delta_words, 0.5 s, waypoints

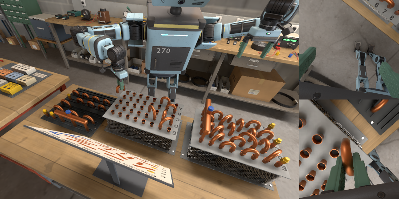R -150 502 655, 0 100 0, -61 0 79, 14. L 508 265 637, 0 100 0, -100 0 -4, 110. Base. Camera 705, 3 67 74, 100 -5 0

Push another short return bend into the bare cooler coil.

R right 162 up 57 near 87 ccw 29 close 14 L right 0 B500500500
